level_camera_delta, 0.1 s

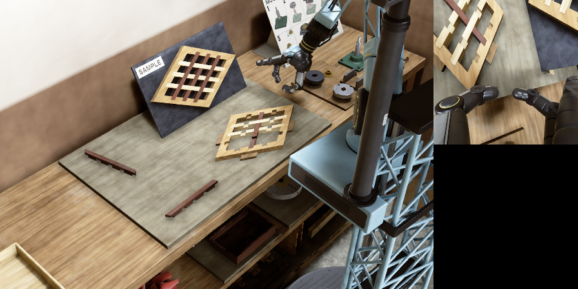R 248 1362 1990, -47 88 -6, -52 -22 83, 24, tips 0 -25 158, 30 121 160, 0 23 160, -30 125 156. Camera 1450, 0 64 77, 100 0 0

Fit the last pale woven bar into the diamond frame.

R483501549491487515501t500500500i500504496m500500500r500500500
